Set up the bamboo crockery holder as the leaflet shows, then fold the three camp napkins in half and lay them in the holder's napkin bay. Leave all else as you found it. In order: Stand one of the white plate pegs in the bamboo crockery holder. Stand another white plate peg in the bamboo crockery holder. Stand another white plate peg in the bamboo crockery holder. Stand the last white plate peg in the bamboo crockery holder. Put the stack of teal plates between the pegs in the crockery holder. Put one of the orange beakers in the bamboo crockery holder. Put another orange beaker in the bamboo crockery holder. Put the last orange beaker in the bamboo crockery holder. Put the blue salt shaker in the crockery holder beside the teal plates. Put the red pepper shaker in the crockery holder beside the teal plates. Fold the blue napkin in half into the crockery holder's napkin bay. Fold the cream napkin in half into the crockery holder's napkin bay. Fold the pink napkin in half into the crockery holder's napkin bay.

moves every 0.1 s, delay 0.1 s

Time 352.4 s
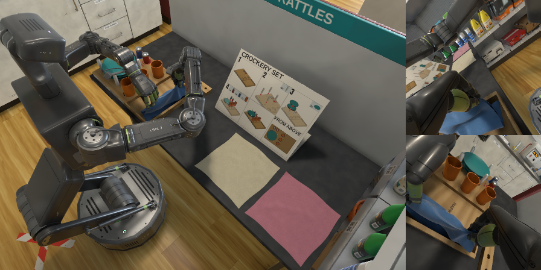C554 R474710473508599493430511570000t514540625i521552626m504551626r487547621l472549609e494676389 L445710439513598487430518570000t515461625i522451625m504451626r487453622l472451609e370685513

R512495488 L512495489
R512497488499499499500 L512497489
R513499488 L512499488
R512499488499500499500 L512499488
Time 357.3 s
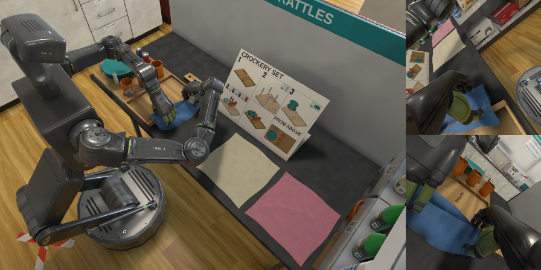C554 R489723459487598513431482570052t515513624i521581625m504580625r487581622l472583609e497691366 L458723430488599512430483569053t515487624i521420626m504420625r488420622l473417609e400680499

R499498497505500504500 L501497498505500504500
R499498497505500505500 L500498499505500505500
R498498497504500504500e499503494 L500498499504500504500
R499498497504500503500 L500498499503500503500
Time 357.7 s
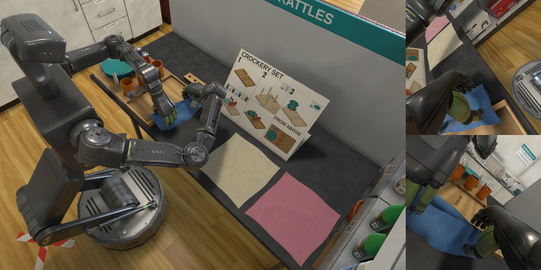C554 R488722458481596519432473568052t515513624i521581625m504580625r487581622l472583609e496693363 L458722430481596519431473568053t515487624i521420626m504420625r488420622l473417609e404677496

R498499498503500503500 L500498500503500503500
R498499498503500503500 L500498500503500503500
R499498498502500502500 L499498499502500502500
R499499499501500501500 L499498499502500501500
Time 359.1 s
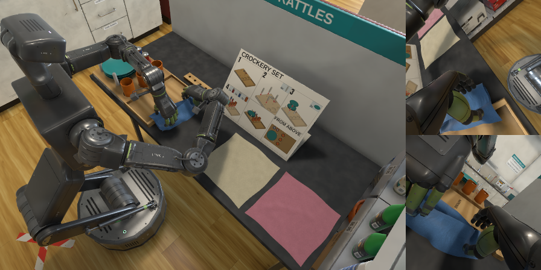C554 R488723455476594524434465566052t515513624i521581625m504580625r487581622l472583609e496696359 L459723429476594524433466566053t515487624i521420626m504420625r488420622l473417609e407675493

R495504493 L500504500
R495505493 L500505500
R495505494 L500507500
R497506496 L499507500
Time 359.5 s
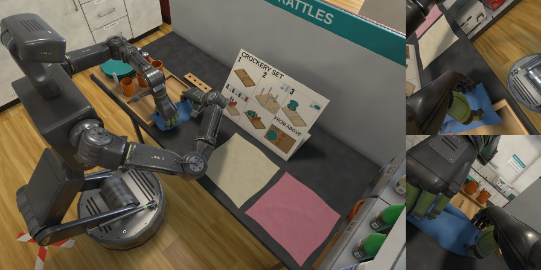C554 R486725453476594525434465566052t515513624i521581625m504580625r487581622l472583609e495697356 L459725429476594524434466566053t515487624i521420626m504420625r488420622l473417609e407677493

R498506499 L499506500
R498504500 L499504501
R498503500 L499503501
L498501500
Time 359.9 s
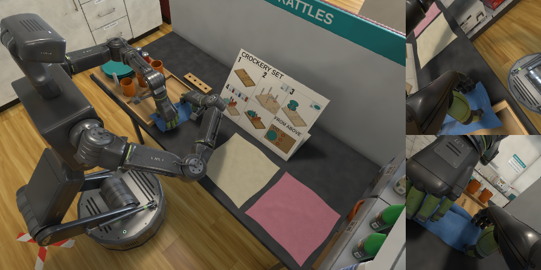C554 R486727452475594525434465566052t515513624i521581625m504580625r487581622l472583609e495698355 L459728430476594524434466566053t515487624i521420626m504420625r488420622l473417609e407678493

hold
hold
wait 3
R498500501 L499500501
hold
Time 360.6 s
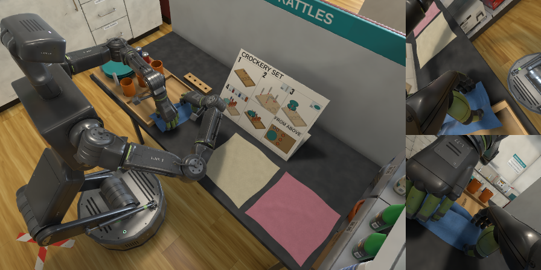C554 R486728452476594525434465566052t515513624i521581625m504580625r487581622l472583609e495698355 L459728429476594524434466566053t515487624i521420626m504420625r488420622l473417609e407678493

R498501500 L498501500
R499501500 L498501500
R501501498 L500501499
R504500495 L504500496
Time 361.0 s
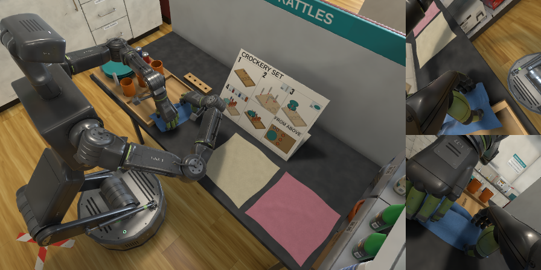C554 R486728452476594524434465566051t515514624i521581625m504580625r487581622l472583609e495698355 L459729429476594524434466566052t515487624i521420626m504420625r488420622l473417609e407679493

R506501493 L506501493t501500501
R507501492t500497500 L507501491
R507502491 L507502491
R507502491t499494500 L507502492t500499500i500495500
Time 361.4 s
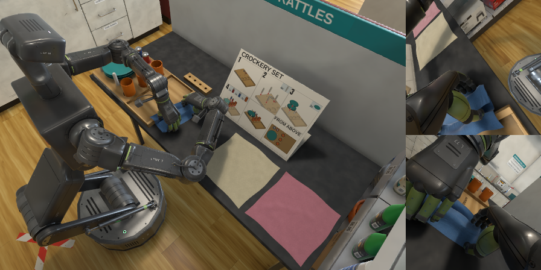C554 R488728449475594525434465566048t515518624i521581625m504580625r487581622l472583609e495698354 L462729427476594524434466567051t515487625i521423625m504421625r488420622l473417609e409679490

R508503491t499493501 L507502492
R508503491t499491501 L507503492i500492500m500497501
R508503491t499489501 L507503491i500491500m500496501
R509503491t499486501 L508503491i500489500m500494501
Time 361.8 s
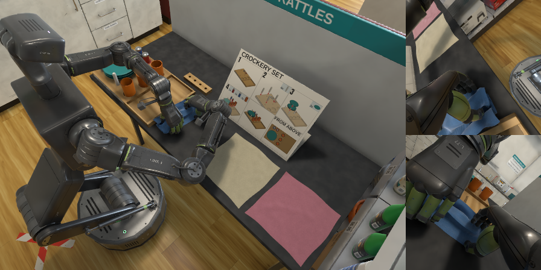C554 R492729446476594525434465566045t515521624i521581625m504580625r487581622l472583609e494698351 L465730423476594524434466566047t515486625i521426624m504424624r488420622l473417609e413679486

R507504492499500500500t499485501 L506503493i500487501
Rt499483501 L503503496i500486501m500492502
R502503497t500481500 Li500485501m501491502
Rt500479500 Li500484501m501490502
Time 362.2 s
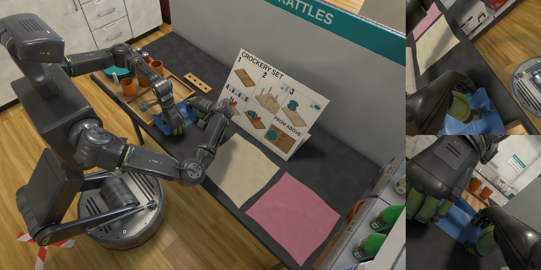C554 R493729444475594524434465566046t515520624i521581625m504580625r487581622l472583609e495698351 L467730422476594524434466567047t515486625i521425624m504424624r488420622l473417609e414679484

R502504497t500479500 L501503498i501483501m500490502
Rt500479500 Li501482501m500489502
R502504497t500478500 L500503498500500501500i501482500
R502503498t500478500 L499502499i500483500m500489502
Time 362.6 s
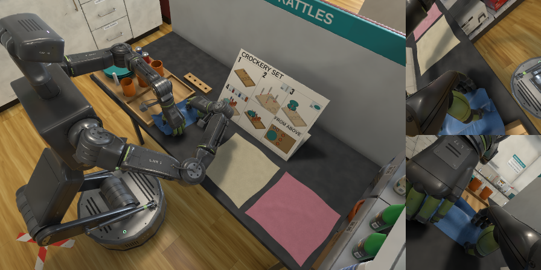C554 R493728444475594524434465566048t515518624i521581625m504580625r487581622l472583609e495698351 L467729422476594524433466567049t515486625i521423625m504422625r488420622l473417609e414679484

R501502499t500478499 L499501500i500483500
R500502500t500478499 L498500500i500484500m500490501
R500500501 L497498501
R499499502500500499500 L496497502i501486498m499494500
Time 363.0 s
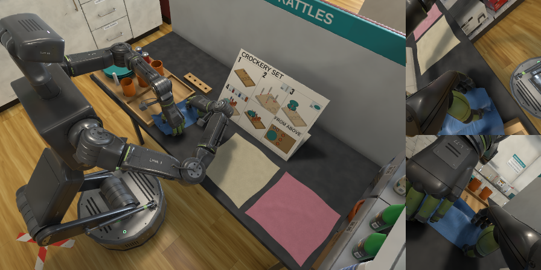C554 R493728445475594524434466566056t516510625i521581625m504580625r487581622l472583609e495697352 L466728422476594524434466567057t515486625i521414626m504415626r488420622l473417609e413679485

R498499504t499485498 L495497503t500495499i500500499m500503499r500503500l500503500
R497501506t498489498 L494498505t500491499i500509500m500508499
R496502507t497494499 L494499506t500489499i500513501m500508499r500502500
R495502507 L494500507t500493499i500508500
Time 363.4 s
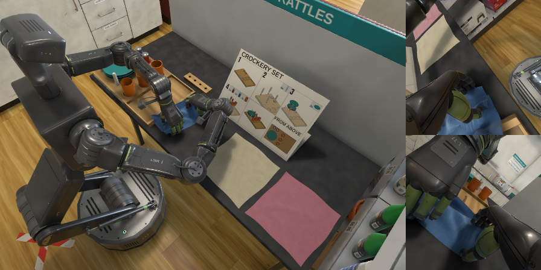C554 R492727447476594524434466567066t518500624i521581625m504580625r487581622l472583609e495697353 L464728424476594524434466567046t515479624i521417626m504419625r488422622l473420609e412679487

R496504506500500500500t497503501i500498500m500499500r500494500l500495500 L495502505t500508501i500503500m500501500r500497500l500497500
R498507503t497512501i500495500m500498500 L497503502m500499500
R498508502t496516501i500495500m500497500 L499504501
R497509502i500496500l500498500 L499503501
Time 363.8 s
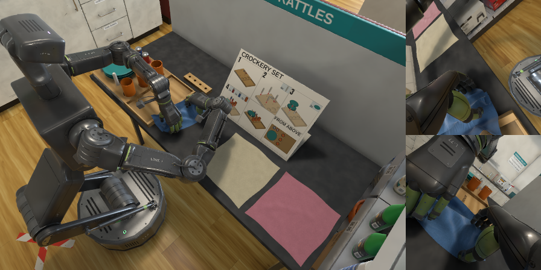C554 R492727448477595523434468568064t520499624i521577625m504579625r487575622l472578609e495697354 L463729425476594524434466567051t515485625i521421625m504420625r488419622l473417609e411679488

R496509503t496515501i500496500m500497500r500498500l500497500 L499503502i500499500
Rt496515501m500497500r500497500
Rt496516501i500497500l500497500 Li500498500
Rt496516500r500498500 Li500498500
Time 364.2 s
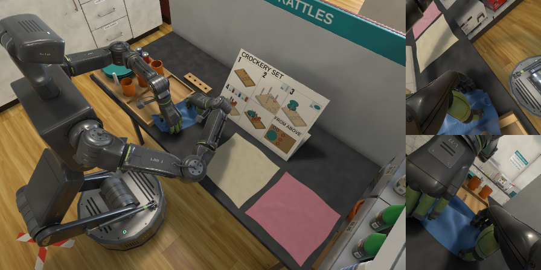C554 R492727448478595522433469568059t520500624i521572625m504575625r487572622l472575609e495697354 L464729425476594524434466567051t515487625i521421625m504420625r488419622l473417609e410680488

Rm500499500 Li500498500
R496505504t496516500i500499500m500499500r500499500l500499500 L499500502m500499501
R496501504t496516500i500498500m500498500r500498500l500498500 L498497502i500497501
R496497503t497511500m500497500r500496500l500496500 L499495502
R497492501i500497500m500495500r500494500l501494500 L499493501i500499500
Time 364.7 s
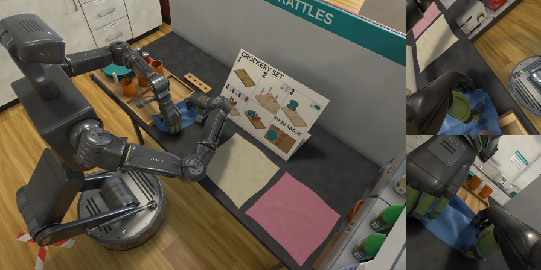C554 R492728449477595522433468567043t516515624i521571625m504574625r487571622l472573609e495697355 L463729425475594524434466567053t515487625i521418626m504419626r488419622l473417609e410679489

R498491499t499497500i500510500m500507500r500509500l501511500 L498493498i500501500m500501500
Rt499497500r500513500 L498496498i500502500
hold
hold
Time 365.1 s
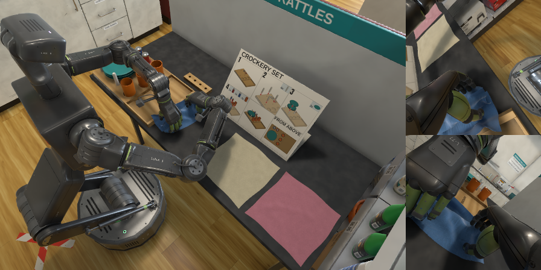C554 R491726449476594524433466567050t515514624i521579625m504579625r487578622l473581610e495697354 L463727425475594524434466567052t515487625i521419626m504420626r488419622l473417609e411678488

hold
R499499501 L498499501
R499499501 L498499502
R500499502 L498499503
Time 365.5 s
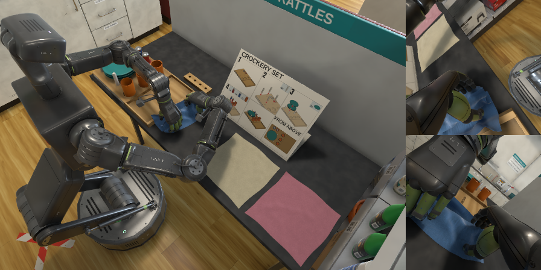C554 R491726449476594524434466567052t515513624i521580625m504580625r487581622l473583609e495697355 L463727425475594524434465567052t515487625i521420626m504420626r488419622l473417609e411678488

R501500503 L498499504
R501501504 L498500504
R500502504 L498501503
R500502502 L499503502
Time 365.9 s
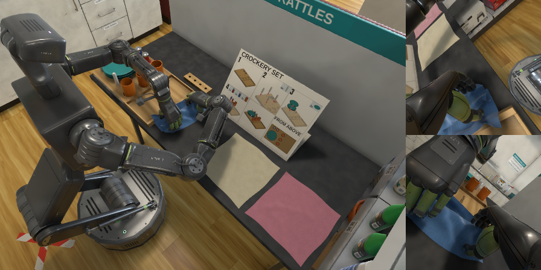C554 R492727450476594524433466567052t515513624i521580625m504580625r487581622l473583609e495697356 L463727427475594524434466567052t515487625i521420626m504420626r488419622l473417609e410679490

R499502500 L499503501
R499502500 L499502500
R499502500 L498502500
hold
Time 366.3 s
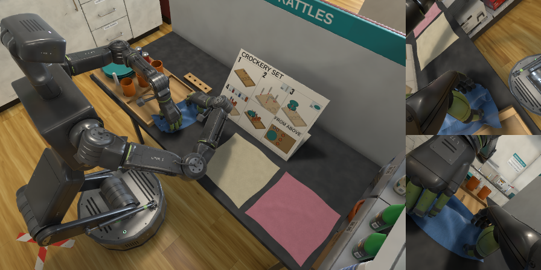C554 R492728450476594524433466567052t515513624i521580625m504580625r487581622l473583609e495698357 L463729427475594524434466567052t515487625i521420626m504420626r488419622l473417609e409679490

hold
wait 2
R500500498 L501500498
R503499496 L503500496i500499499
R506499493 L506499493
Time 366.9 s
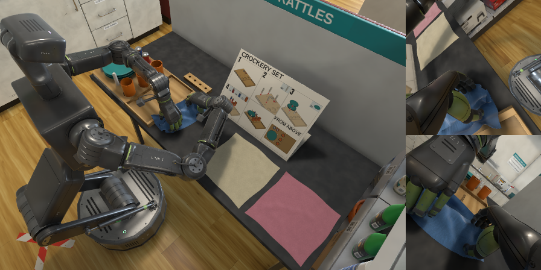C554 R493728450476594524433466567051t515514624i521580625m504580625r487581622l473583609e495698356 L463729427475594524434466567052t515487625i521421626m504420626r488419622l473417609e410679489

R508499491t501498500 L508499491
R508499490 L509499490
R507499490 L508499490
R507499491t500498500 L508499490i500498501
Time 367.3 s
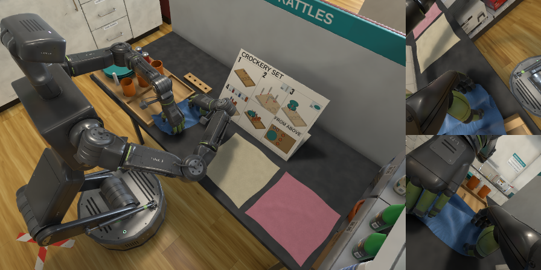C554 R497728446476594524434466567051t515514624i521580625m504580625r487581622l473583609e495697354 L467729423475594524434465567051t515487625i521421625m504420626r488419622l473417609e414679484

R508499491 L508499490
R508499491t500497500 L509499490
R508499491t500497501 L509499490i500497500
R508499491 L508499490
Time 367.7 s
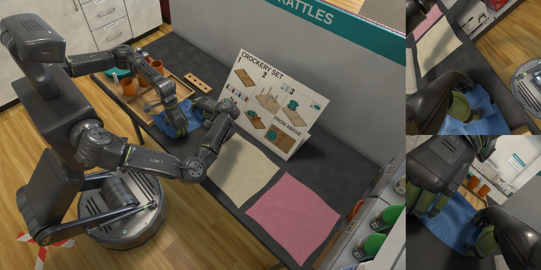C554 R500728442476594524434466567052t515514624i521580625m504580625r487581622l473583609e495697352 L471729419475594524434465567051t515487625i521421625m504420626r488419622l473417609e417679479

R508499490 L508499490i500496500
R508499490 L509499490
R508500491t499497500 L508499491
R507500492 L507500492i501497500
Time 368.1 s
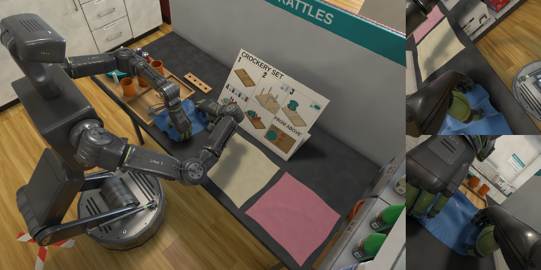C554 R504728438476594524433466567051t515514625i521580625m504580625r487581622l473583609e495696350 L476729415475594524434465567052t515487625i521420625m504420626r488419622l473417609e420679474

R505499494 L505500494
R502499497t499495499 L502500497
L500499499i500497500
hold
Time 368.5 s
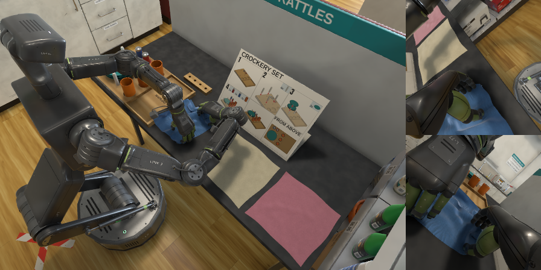C554 R507728436476594524434466567052t515514624i521580625m504580625r487581622l473583609e495696350 L478729413475594524434465567052t515487625i522420625m504420626r488419622l473417609e421679472

Rt500496500
R499499500
R501499498 L501500498
R504499495t500497501 L503500496
R507499493t500498501 L505499493
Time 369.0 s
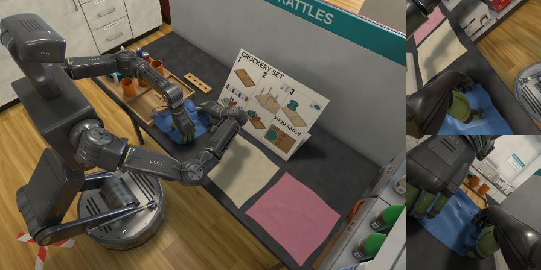C554 R507728436476594524433466567053t515512624i521580625m504580625r487581622l473583609e495696350 L478729412475594524434466567052t515487625i521420625m504420626r488419622l473417609e422679470

R508500491 L507499491i499497501
R509500490e502495497 L508499490
R509500490 L508499491
R510499490 L508500491i500496500
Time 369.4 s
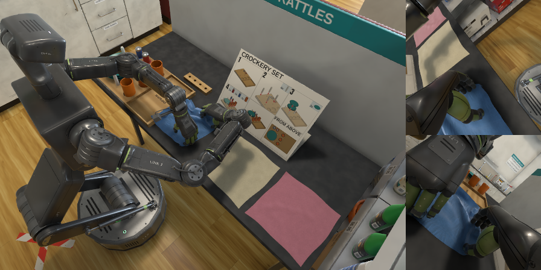C554 R511728432476594524433466567051t515515625i521580625m504580625r487581622l473583609e496694349 L482729408475594524434465567052t515487625i520421626m504420626r488419622l473417609e424678465

R510499490t500495500 L509500490
R510500490 L508500491
R509500491 L506499493e503495489
R507500492 L503499496i501495500e503489494
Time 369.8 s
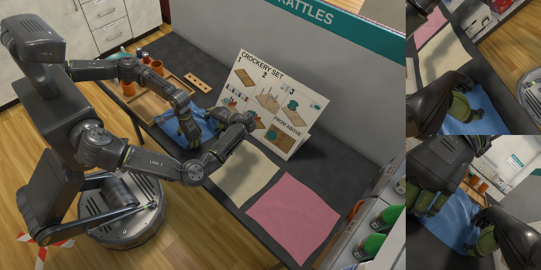C554 R516728428476594524434466567051t515515625i521580625m504580625r487581622l473583609e496693348 L486729405475594524434465567051t515487625i520421626m504420626r488419622l473417609e426677459

R505499494t500494499 Li501495500e502487498
R503499497
hold
hold
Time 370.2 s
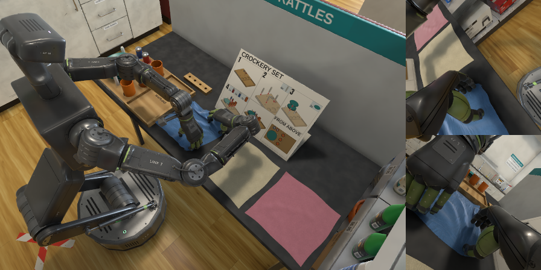C554 R518728426476594524434466567053t516512624i521580625m504580625r487581622l473583609e496692349 L486729404475594524434465567052t515487625i521419625m504420626r488419622l473417609e426674459

hold
R499497500t499504501i500495500m500495500r500495500l500496500 L498497500t500495500i500504500m500506500r500505500l500505500
R498494501t499505501 L498495500i500505500
R497491503i500495500m500495500r500495500l500496500 L497492501t500495500m500506500r500505500l500505500
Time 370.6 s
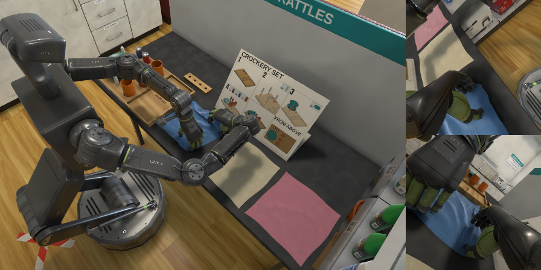C554 R518727426476594524433466567048t515514624i521577625m504576625r487577622l473580609e496692349 L486728404475594524434465567046t515483625i521422625m504424626r488423622l473421609e426673460

R496489505t500505500i500496500m500497500r500496500l500496500 L496490503t500496500i500505500r500504500l500503500
R494490508499500499500t500505500 L494491506499500498500t500496499i500502499m500502499r500506500l500506500e498495510
R493493511498500497500r500494500l500494500 L493493508497500497500t500498500i500503500m500500499r500501500l500501500e496497516
R492496512496501496500t500502500r500499500l500499500 L492495509495500496500
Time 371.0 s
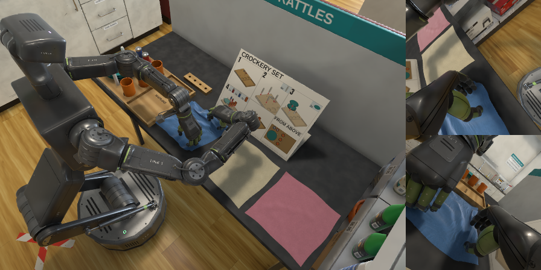C554 R517724429478595522433469567039t515520625i521573625m504574625r487573622l473575609e497691350 L485725406478595522433468567037t515479624i521426625m504428625r488428622l472426609e425672464

R492497513495501495500t500504499i500498500m500498500r500501500 L491496508494501495500m500499500r500498500l500498500
R492497513494501494500t500500499i500500501m500499500 L491497508494501494500
R492497514494501494500t500499500i500501500 L491498509494501494500
R491497515494501494500i500501500m500501500 L490499510494501494500
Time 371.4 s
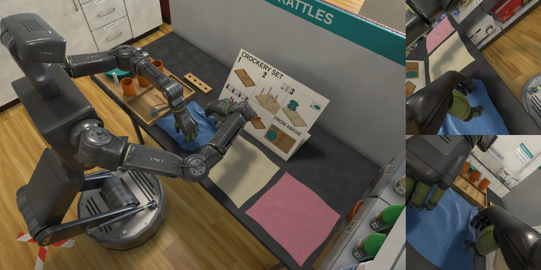C554 R514724434486598515432480570036t515521624i521573626m504572625r487574622l473575609e498690352 L482724409486598514432480570038t515479625i521427625m504427625r488426622l472424609e420674475

R490497517494500494500 L489499511493500494500
R490498517494501494500 L489498511493500494500
R491498516494501495500 L490498511494501494500
R492498514495501495500 L491498509495501495500
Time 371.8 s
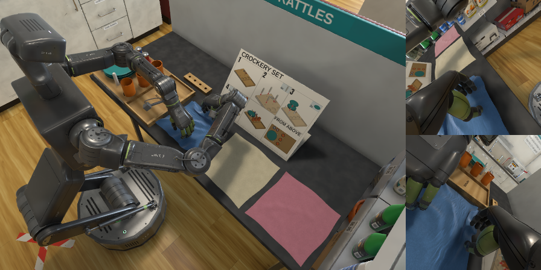C554 R511723441494600506432492573038t515520624i521573625m504573625r487574622l473575609e498688358 L478724413495600505431493572038t515479625i521427625m504427625r488426622l472424609e413678485

R493498512496500496500 L492499507496501496500
R494498508497500497500 L493499505496500497500
R496498506498500498500 L495499504497500498500
hold
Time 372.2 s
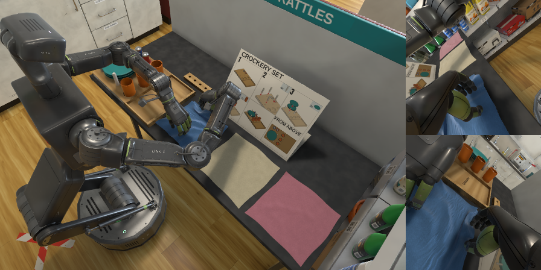C554 R509723445499600501432498573038t515520624i521573625m504573625r487574622l473575609e498687362 L476724415500600500431500573038t515479625i521427625m504427625r488426622l472424609e409681490

R498499501
hold
hold
R499500500500501499500 L499500501
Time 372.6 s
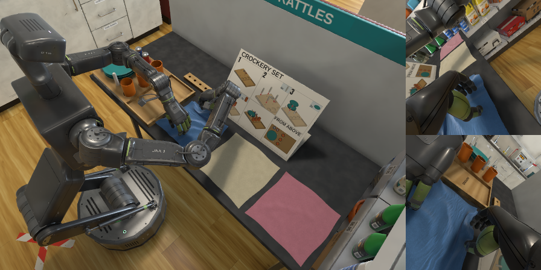C554 R508723445499600501432499573038t515520624i521573625m504573625r487574622l473575609e498687362 L476724416500600499432501573038t515479625i521427625m504427625r488426622l472424609e408681490

R500501500 L499501501e500498501
R500502500 L498503501500501499500
R501503501500501500500 L498503501
R501504501 L499504501500501500500
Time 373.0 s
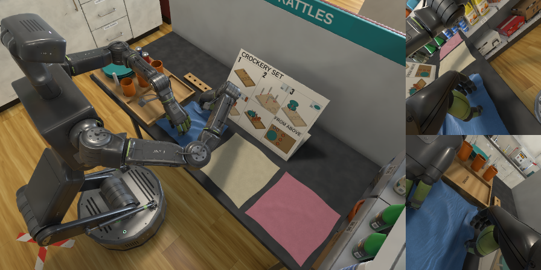C554 R509724445500600501433499574038t515520624i521573625m504573625r487574622l473575609e498687362 L476725416501600499432501574038t515479625i521427625m504427625r488426622l472424609e408681491

R501505501500501500500e500499500 L499506502500501500500
R501506501500501500500 L498507501500501500500
R501506500500501500500 L498506501501501500500
R499506500500501500500 L499506501
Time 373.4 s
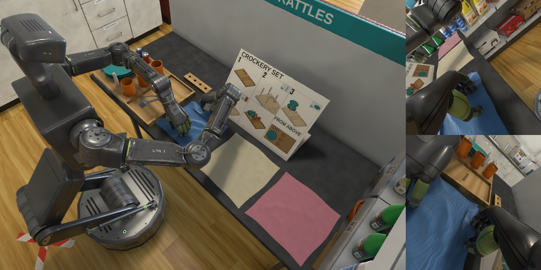C554 R510727446499600501434499575038t515520624i521573625m504573625r487574622l473575609e498688362 L476728417501600500433501574038t515479625i521427625m504427625r488426622l472424609e408683491

R499506500 L499506500
R499505500 L498506500
R499504500 L499504500
R498503500 L499503500
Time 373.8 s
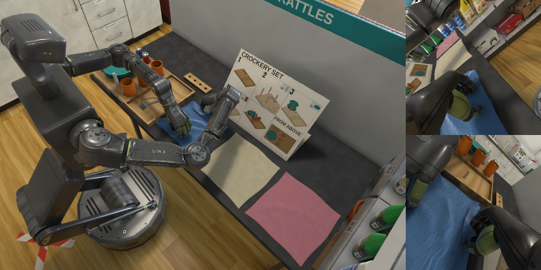C554 R510730446500600501434499575038t515520624i521573625m504573625r487574622l473575609e498689362 L476731417501600500434500575038t515479625i521427625m504427625r488426622l472424609e407684490

R498502500
L498500500
hold
R499499500 L499500500
Rt500501500 Li500499500
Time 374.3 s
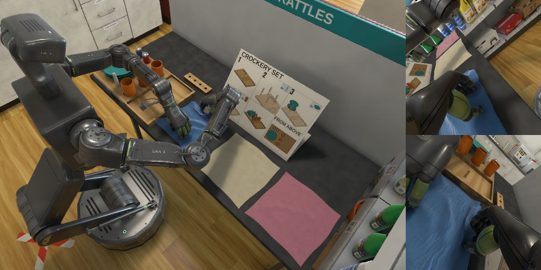C554 R510731446500600501434499575038t515520624i521573625m504573625r487574622l473575609e498689362 L476732417501600500433500575038t515479625i521427625m504427625r488426622l472424609e407685490

hold
L497500499
R500499501 L496500498t500500499
L495500497t500500499
R500499501 L494500496
